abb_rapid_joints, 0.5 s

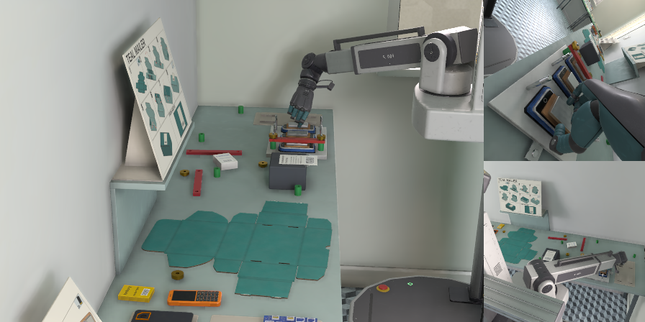R joints 39 74 114 35 -90 -145, 530 -252 33, 30 -1 -95, -8 100 -4, 21, tips 17 20 105, 17 76 105, 6 35 85, -8 30 75, -18 30 67. Torso joints 697. Base. Camera 229 2392 941, 17 -91 -37, -98 -19 0
MoveAbsJ [39.0,73.9,114.2,35.4,-90.0,-145.3], vmax, fine, tool0;
g_MoveTo 20.8;
Set_thumb [16.7,20.0,105.4];
Set_index [16.8,76.4,105.2];
Set_middle [6.4,35.1,85.1];
Set_ring [-8.0,29.7,75.2];
Set_little [-17.6,30.4,67.1];
Set_torso [696.8];
Set_base [0.0,0.0,0.0];

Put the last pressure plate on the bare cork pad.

MoveAbsJ [38.8,74.9,112.9,35.0,-90.9,-144.1], vmax, fine, tool0;
g_MoveTo 21.3;
Set_thumb [16.7,19.3,106.1];
Set_index [16.8,76.5,105.1];
Set_middle [6.4,36.5,86.9];
Set_ring [-8.7,31.5,78.0];
Set_little [-17.7,32.0,70.3];
Set_base [-0.1,0.3,0.0];
